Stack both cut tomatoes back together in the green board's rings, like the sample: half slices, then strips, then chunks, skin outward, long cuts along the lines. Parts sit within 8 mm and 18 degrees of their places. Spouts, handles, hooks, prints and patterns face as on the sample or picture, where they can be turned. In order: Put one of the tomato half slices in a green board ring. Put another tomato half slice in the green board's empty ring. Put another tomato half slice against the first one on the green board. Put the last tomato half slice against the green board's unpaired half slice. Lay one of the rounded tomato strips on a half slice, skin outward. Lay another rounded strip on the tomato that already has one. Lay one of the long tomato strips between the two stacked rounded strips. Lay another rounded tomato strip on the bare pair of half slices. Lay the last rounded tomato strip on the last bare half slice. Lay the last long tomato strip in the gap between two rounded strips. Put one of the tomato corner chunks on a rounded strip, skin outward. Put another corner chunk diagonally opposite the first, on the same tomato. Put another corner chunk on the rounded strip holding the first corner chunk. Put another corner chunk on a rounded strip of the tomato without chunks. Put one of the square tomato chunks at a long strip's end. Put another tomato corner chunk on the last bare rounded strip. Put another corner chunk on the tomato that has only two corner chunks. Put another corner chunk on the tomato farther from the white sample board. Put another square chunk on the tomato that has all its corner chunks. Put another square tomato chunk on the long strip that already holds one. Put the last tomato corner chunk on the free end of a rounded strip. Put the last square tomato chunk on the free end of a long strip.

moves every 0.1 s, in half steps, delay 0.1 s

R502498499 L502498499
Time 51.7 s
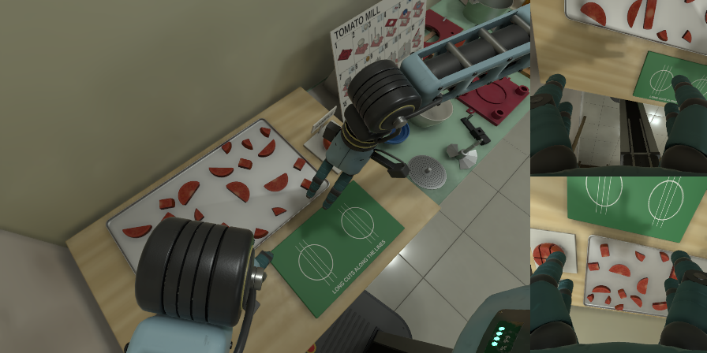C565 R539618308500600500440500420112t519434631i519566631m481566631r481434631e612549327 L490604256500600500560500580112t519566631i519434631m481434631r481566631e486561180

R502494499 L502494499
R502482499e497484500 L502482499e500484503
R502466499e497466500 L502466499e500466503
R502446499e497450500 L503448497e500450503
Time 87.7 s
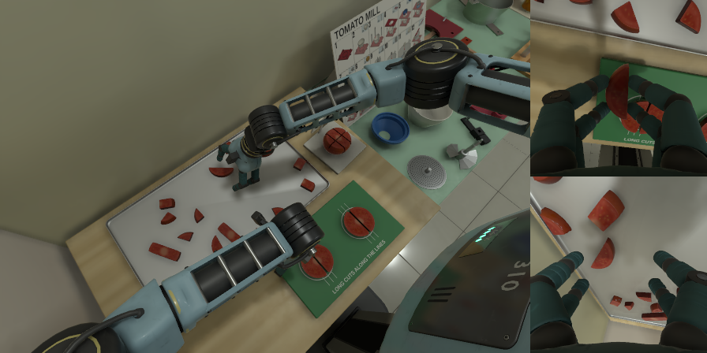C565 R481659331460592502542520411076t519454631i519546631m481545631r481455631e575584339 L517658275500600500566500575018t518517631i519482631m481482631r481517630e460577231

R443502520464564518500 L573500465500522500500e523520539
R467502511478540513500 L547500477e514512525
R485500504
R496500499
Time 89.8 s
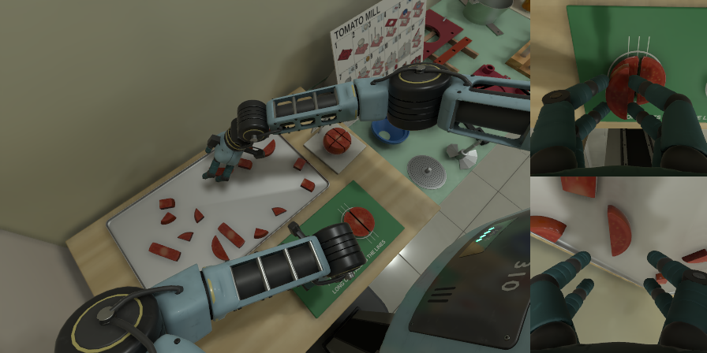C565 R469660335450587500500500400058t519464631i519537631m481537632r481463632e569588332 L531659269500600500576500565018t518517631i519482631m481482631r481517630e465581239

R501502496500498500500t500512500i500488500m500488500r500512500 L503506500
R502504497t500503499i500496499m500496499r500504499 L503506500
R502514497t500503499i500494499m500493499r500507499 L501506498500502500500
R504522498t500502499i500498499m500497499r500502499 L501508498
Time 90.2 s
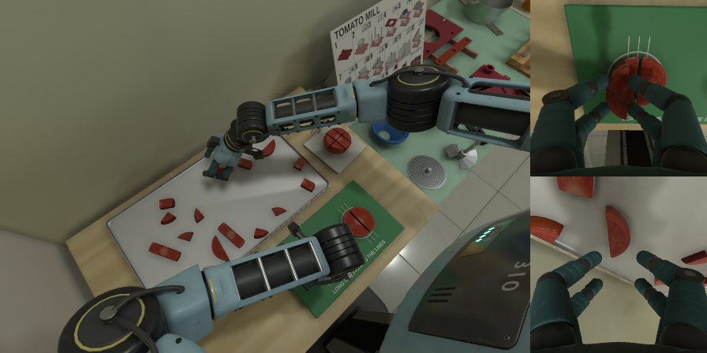C565 R468661335450587500500500400038t519473631i519527631m481528631r481472631e569588331 L531660269500600500576500565018t518517631i519482631m481482631r481517630e465582239

R504528498t500505500i500495500m500494499r500506499 L501514498
R504528498t500504500i500496500 L502522497
R503524500t500500501i500499500m500498500r500502500 L502520497
R503516500t500502500i500496500m500496500r500504500 L503516500
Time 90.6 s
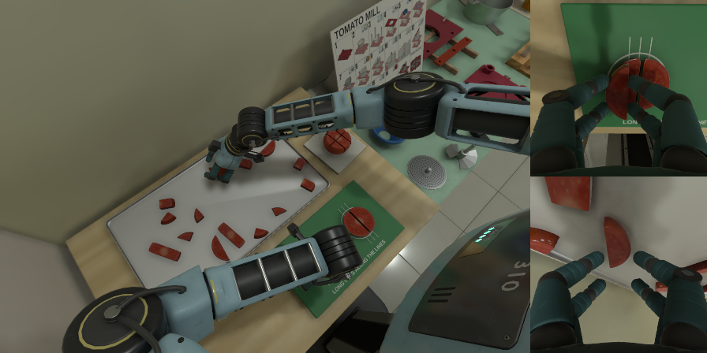C565 R468665334450587499500499400030t519477631i519523630m481523630r481477630e568590329 L531662269500600500576500565018t518517631i519482631m481482631r481517630e465583239

Rt500499501i500501501m500501501r500499501
hold
Rt500499500
Ri500501500
hold
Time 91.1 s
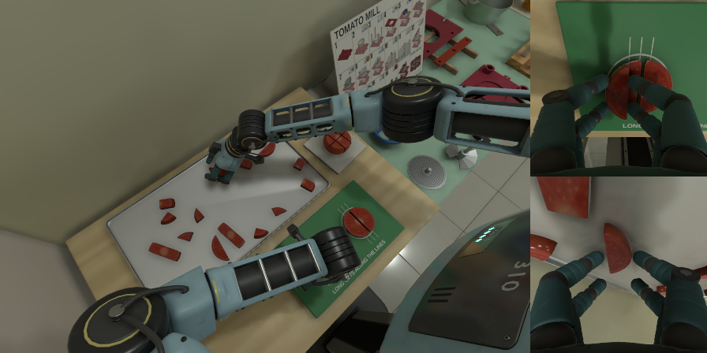C565 R468667334450587499500500400031t519476631i519524631m481523631r481476631e567591327 L531664269500600500576500564018t518517631i519482631m481482631r481517630e466584239

hold
Rt500505500i500495500m500495500r500505500 Lt500499500i500502500m500502500r500498500
L501500498500498500500t500501500i500501500m500501500r500501500
Rt500505500i500495500m500495500r500505500 Lt500502500i500498500m500498500r500502500
Rt500505500i500495500m500495500r500505500 Lt500504500i500496500m500496500r500504500
Rt500501500i500499500m500497500r500503500 L503496500t500511500i500489500m500489500r500511500
Rt500503499i500495498m500496498r500504498 L503490500t500522500i500478500m500478500r500522500
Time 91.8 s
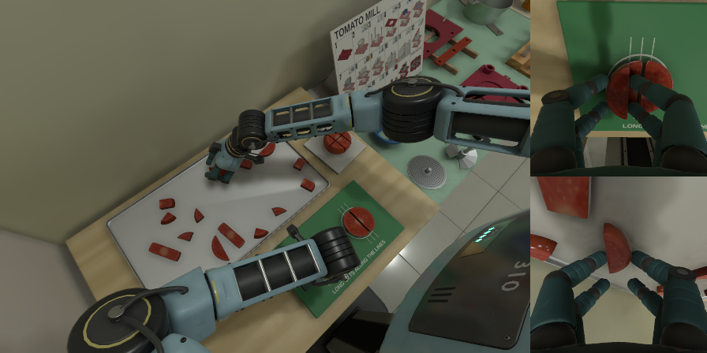C565 R468667334450587499500500400023t519481631i519520631m481519631r481481631e567591327 L531664269500600500576500565021t518518631i519482631m481481631r481519631e465584238

R503496500i500494498 L503474500t500527500i500473500m500473500r500527500
R503490500t500504499i500493498m500496499r500504499 L500460500t500521500i500478500
R503476500 L486456505499506502500
R505460496503496500500 L467460511497512500500
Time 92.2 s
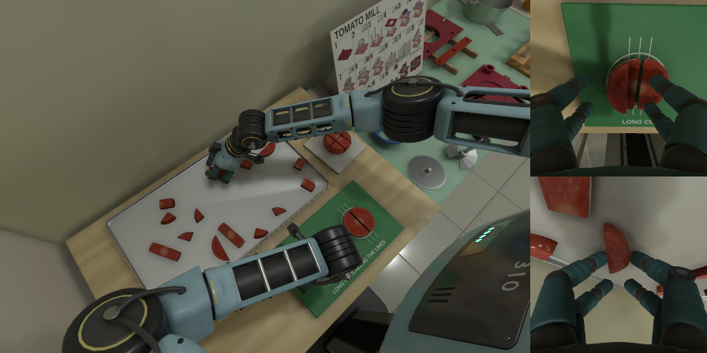C565 R468667335450587499500500400022t519482631i519519631m481514630r481485630e567591327 L531661269500600500576499565071t518545631i519457632m481457632r481543631e465582238

R520446490505486496500 L433470523496522502500
R543438482510472490500 L403478533493532502500
R581442465514446481500 L378488537490540503500m500499500
R614452447520422473500e556456569 L367492536489544502500
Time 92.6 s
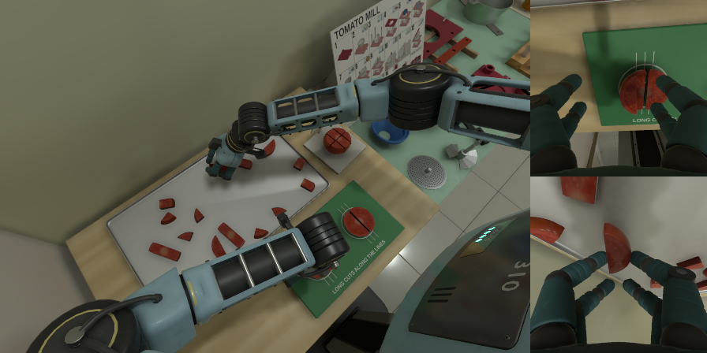C565 R471659333452587499507502400021t519482631i519519631m481512630r481487630e571588333 L521655272500600498582501557081t518549631i519452631m481452631r481548631e461575235

R638466431521400468500 L360496531489546502500
R649480419518386466500 L357498526490546500500
R652490409511378468500 L357502519490546500500
R650498402504376471500 L356508513490548500500
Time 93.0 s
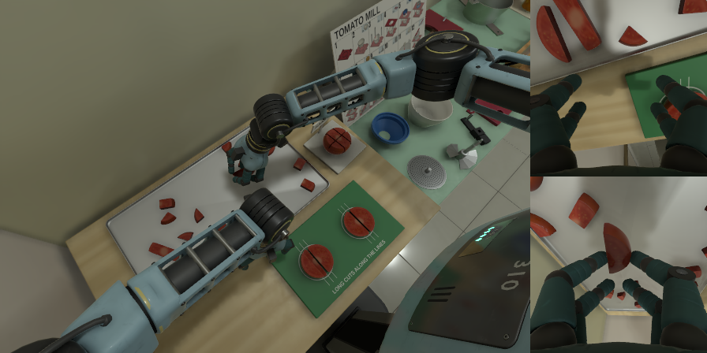C565 R490653324468594490553509416021t519482631i519519631m481512630r481487630e580581344 L499655277498600492594504534081t518549631i519452631m481452631r481548631e457568227

R643504394496374475500 L355514507490548500500
R639508389488374476500 L356518500488548499500e497488490
R632510382480374480500 L355520495488548499500
R628512378472376484500 L355520487488546499500
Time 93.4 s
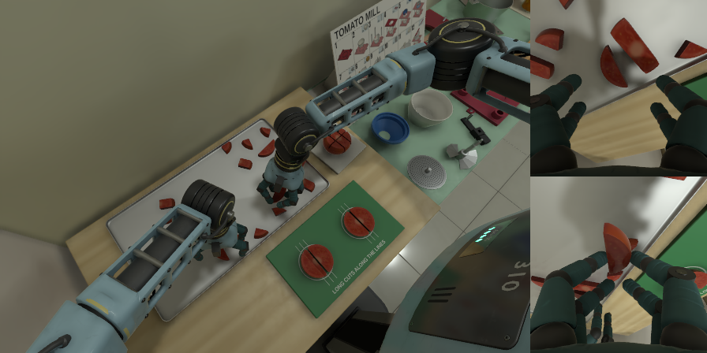C565 R514653307494597478595499470021t519482631i519519631m481512630r481487630e586579348 L475657279497599487600504508081t518549631i519451631m481451631r481548631e456565222

R618512374466380489500 L359520483488546499500
R608510374460388493500 L368516477490542497500
R589506389461408496500 L388510477490538497500
R570504412467430498500 L413506480491530498500
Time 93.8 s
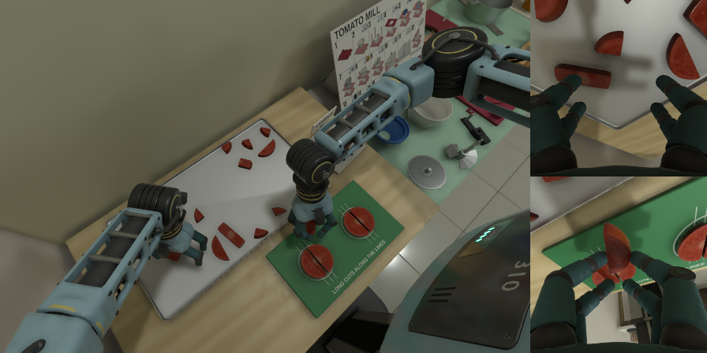C565 R534655287520592467593494537021t519482631i519519631m481512630r481487630e585583345 L451660277495598481598502482081t518549631i519451631m481451631r481548631e456566222

R544502443477458498500 L448502486
R523500472488478499500 L476500492499510502500
hold
hold
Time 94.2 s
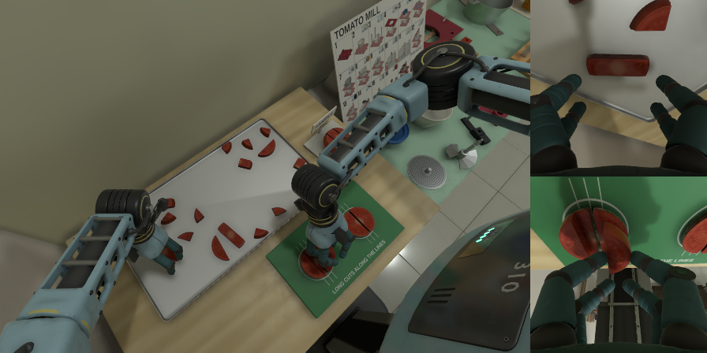C565 R543656276532587462577500564021t519482631i519519631m481512630r481487630e583587343 L439661274494597479595500470081t518549631i519451631m481451631r481548631e456566222

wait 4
L504498501
R503500500
hold
hold
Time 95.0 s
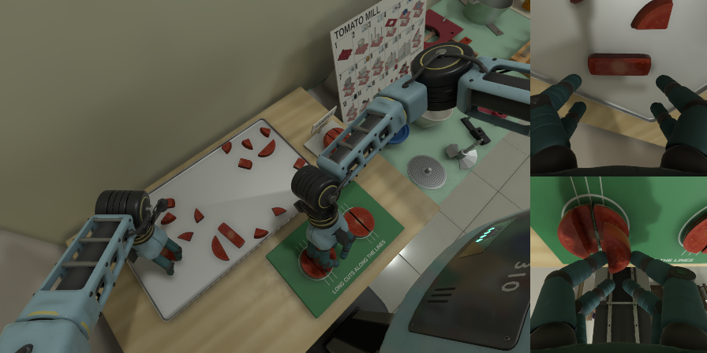C565 R543656275532587462576500565021t519482631i519519631m481512630r481487630e583587342 L439661274493598479595500469081t518549631i519451631m481451631r481548631e456566222

R503512500 L504514501498500499500
R504524501 L506528502
R503528502 L505536504
R503526502 L503532502
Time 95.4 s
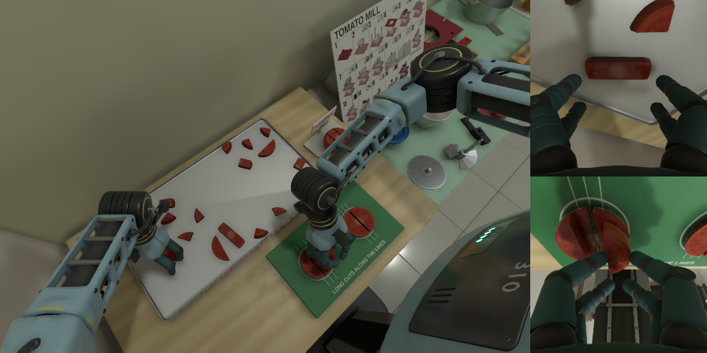C565 R543658275532586462576500565021t519482631i519519631m481512630r481487630e583588342 L440664274494597478595500469081t518549631i519451631m481451631r481548631e456568223

R503520500 L503524500
R504514498 L503514500
hold
L503502500
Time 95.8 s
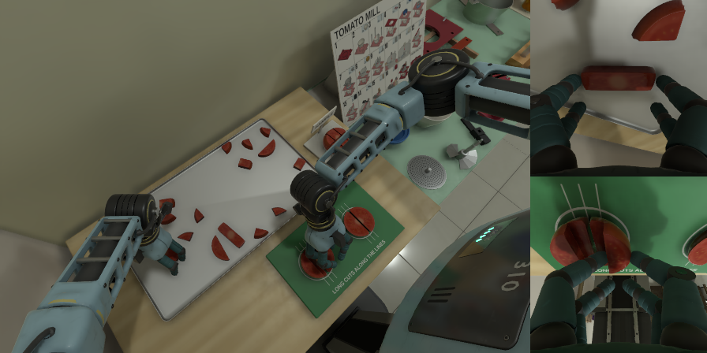C565 R543661275533586462576500565021t519482631i519519631m481512630r481487630e583589341 L440668274494597478595499469081t518549631i519451631m481451631r481548631e457570225

hold
R502500501
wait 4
L503496500
hold
hold
hold
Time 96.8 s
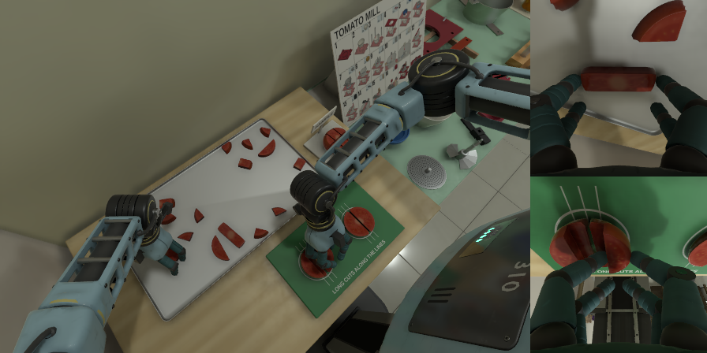C565 R543662276532587462576500565021t519482631i519519631m481512630r481487630e583590341 L440668274494597478595499469081t518549631i519451631m481451631r481548631e457570225

Rt500503499i500496499 Lt500495500i500504500m500505500r500494500
Rt500501500i500499500
R503500500500498500500t500499500i500501500m500501500r500499500 Lt500495500i500504500
Rt500496500i500503500m500504500r500496500 Lt500495500i500504500m500505500r500494500
R503496500t500495500i500505500m500505500r500495500 Lt500499500i500505500m500505500
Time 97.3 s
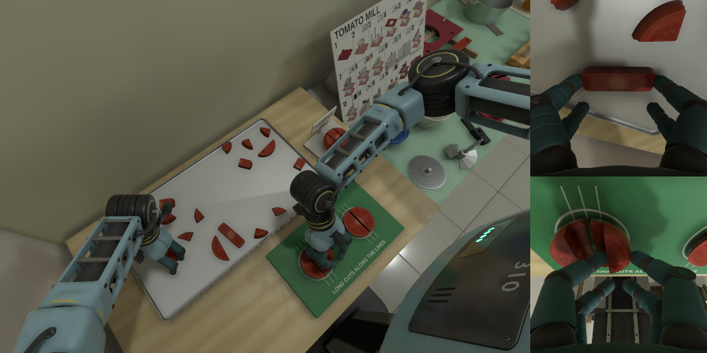C565 R543662276533587462576500565023t519481631i519520632m481513630r481487630e583590341 L440668274493597478595499469074t518544631i519454631m481456631r481543631e457570225

R503490500i500504500 Li500501500m500501500r500499500
R503474500t500499500i500501500m500506501r500494501 L503494500t500497500i500505500m500503500r500496500
R502462501500502500500m500505501r500495501 L503490500
R496456512503506500500m500505501r500495501 L503476500t500495500i500505500m500503500r500496500
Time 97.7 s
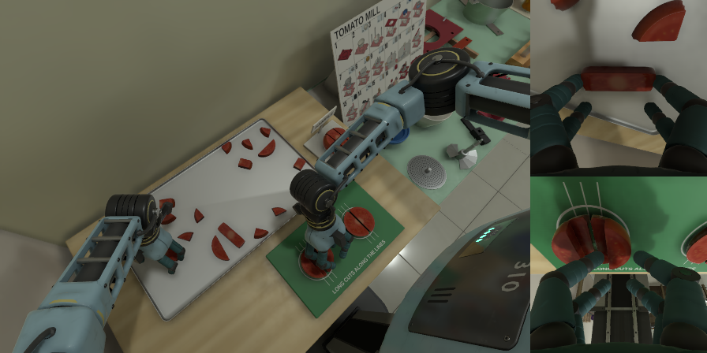C565 R543660276533587462576500566031t519477631i519524632m481517630r481483630e583589341 L440668274494597478595499469073t518544631i519455631m481459631r481540631e457570225

R489460529508514499500 L506462499i500506500m500503500r500496500
R476468559518528496500 L521448498499502502500
R464476585526540495500 L545440496499506502500m500502500
R453486607532550494500 L585444496500514500500
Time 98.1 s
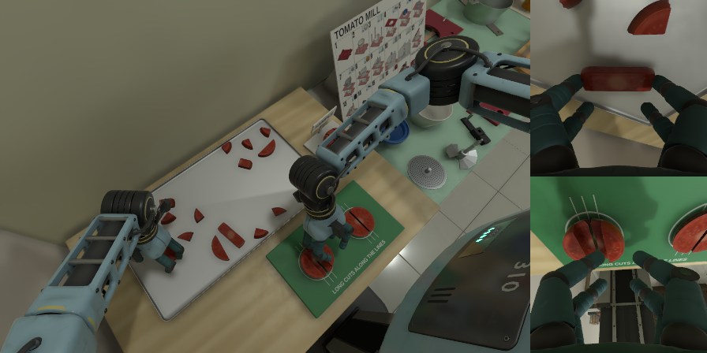C565 R541654280531588463580497560030t519477631i519523632m481522631r481478631e583585344 L440663274493597478595500469071t518543631i519455631m481462631r481536631e456568223

R449492616534556495500 L621452495500520500500e495468486
R445496621534558498500e502466514 L649468493501524498500
R446498624533560499500 L666480491500526500500
R444504626533562499500 L674492490500528497500
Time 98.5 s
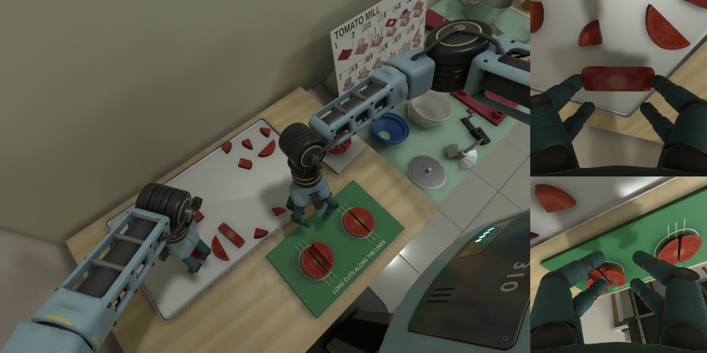C565 R531652301523593473595485528030t519477631i519523632m481522631r481478631e585580347 L460655274490598480591501458071t518543631i519455631m481462631r481535631e455562219

R444512626532562501500 L677498489500530497500
R444520626532564504500 L677504489500530497500
R444528623530564507500 L676508491498530499500
R444534623528564509500 L676510491498528499500
